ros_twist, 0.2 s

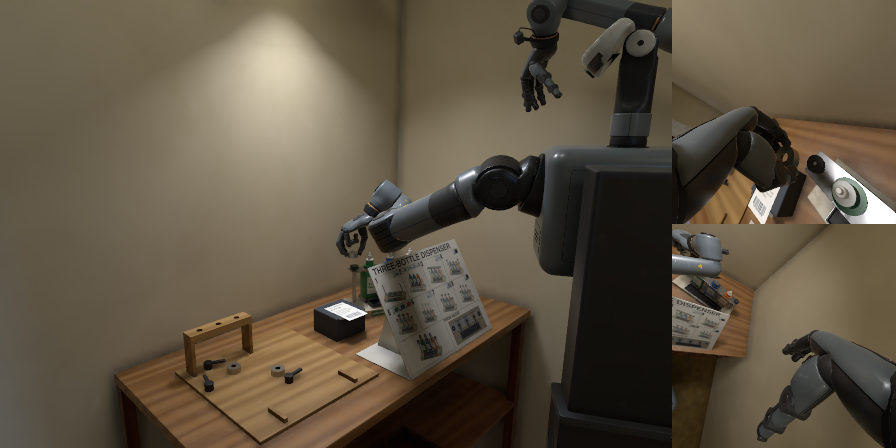R 387 117 691, -7 -39 -92, 89 39 -23, 96, tips 17 -13 122, 29 106 123, 6 107 125, -18 107 121. L 461 649 218, -1 1 -100, 36 -93 -1, 29, tips 17 -25 123, 26 -70 125, 6 -71 125, -14 -43 57. Base. Camera -967 268 653, 93 29 -23, 29 -96 -1

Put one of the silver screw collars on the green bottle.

right_twist: {linear: {x: 0.000, y: 0.000, z: 0.000}, angular: {x: 0.00, y: 0.00, z: 0.00}}
right_gripper: {position: 0.096}
right_thumb: {thumb_x: 0.000, thumb_y: 0.000, thumb_z: 0.000}
right_index: {index_x: 0.000, index_y: 0.000, index_z: 0.000}
right_middle: {middle_x: 0.000, middle_y: 0.000, middle_z: 0.000}
right_ring: {ring_x: 0.000, ring_y: 0.000, ring_z: 0.000}
left_twist: {linear: {x: 0.171, y: -0.117, z: 0.045}, angular: {x: -0.01, y: 0.01, z: 0.42}}
left_gripper: {position: 0.014}
left_thumb: {thumb_x: 0.000, thumb_y: 0.000, thumb_z: 0.000}
left_index: {index_x: 0.000, index_y: 0.000, index_z: 0.000}
left_middle: {middle_x: 0.000, middle_y: 0.000, middle_z: 0.000}
left_ring: {ring_x: 0.000, ring_y: 0.000, ring_z: 0.000}
cmd_vel: {linear: {x: 0.000, y: 0.000}, angular: {z: 0.00}}
